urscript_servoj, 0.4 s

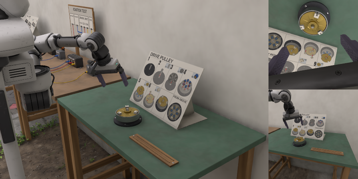R joints -85 107 63 138 -101 -87 -95, 595 64 209, 37 7 -93, -58 80 -17, 110. Torso joints 628. Base. Camera 104 -1110 676, 42 83 -37, 89 -46 -4
servoj([-1.4878, 1.8661, 1.0909, 2.4058, -1.7663, -1.5132, -1.6649])
rq_move(1)
set_torso([0.628])
set_base([0.000, 0.000, 0.0000])

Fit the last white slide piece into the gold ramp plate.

halt
